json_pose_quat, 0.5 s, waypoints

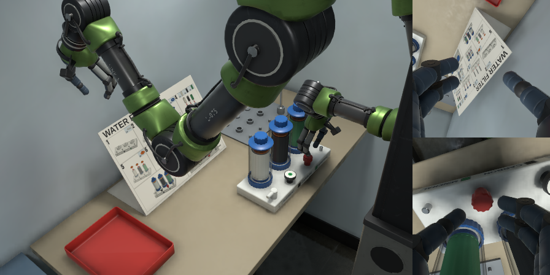R 273 -294 908, 8 5 -100, 13 99 6, 35, tips 0 -26 145, 12 26 146, -12 26 146. L 611 225 1258, 4 -21 -98, 90 43 -6, 49, tips 0 34 146, 12 -33 146, -12 -32 147. Base. Camera -221 695 1774, 56 -57 -60, -75 -66 -6
{"right": {"position": [0.273, -0.294, 0.908], "rotation": [0.040, 0.068, 0.996, 0.029], "gripper": 0.035, "thumb": [0.000, -0.026, 0.145], "index": [0.012, 0.026, 0.146], "middle": [-0.012, 0.026, 0.146]}, "left": {"position": [0.611, 0.225, 1.258], "rotation": [0.072, 0.528, 0.842, -0.080], "gripper": 0.049, "thumb": [0.000, 0.034, 0.146], "index": [0.012, -0.033, 0.146], "middle": [-0.012, -0.032, 0.147]}, "base": [0.000, 0.000, 0.000]}

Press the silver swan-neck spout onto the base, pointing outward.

{"right": {"position": [0.310, -0.325, 1.043], "rotation": [-0.007, 0.051, 0.999, -0.011], "gripper": 0.040, "thumb": [0.000, -0.029, 0.145], "index": [0.012, 0.028, 0.146], "middle": [-0.012, 0.028, 0.146]}, "left": {"position": [0.610, 0.225, 1.259], "gripper": 0.050, "index": [0.012, -0.033, 0.147], "middle": [-0.012, -0.033, 0.147]}}
